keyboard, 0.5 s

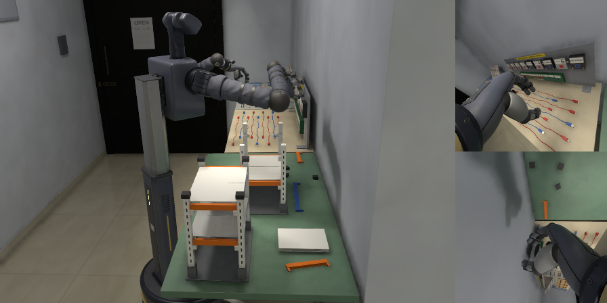R 361 469 2078, 77 12 62, -9 99 -8, 40, tips 14 19 124, 24 74 125, 6 74 126, -10 41 66, -22 39 60. L 74 499 2431, 33 94 6, -70 29 -65, 40, tips 15 -20 124, 23 -74 125, 6 -74 125, -10 -40 66, -22 -39 60. Base. Camera 903, -1 36 93, 100 4 0

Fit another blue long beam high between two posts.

R> d5 f68 s50 k4 e9 j12 L> x1
